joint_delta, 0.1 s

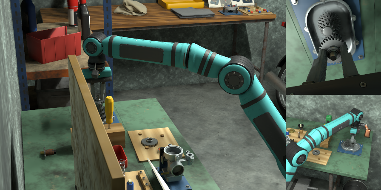R joints 30 31 57 0 92 58, 836 -446 960, 0 0 -100, 100 4 0, 25. Base. Camera 1032 1327 1730, -19 -90 -39, -98 21 0

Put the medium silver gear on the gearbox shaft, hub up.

R500498516501484500476 B500500500
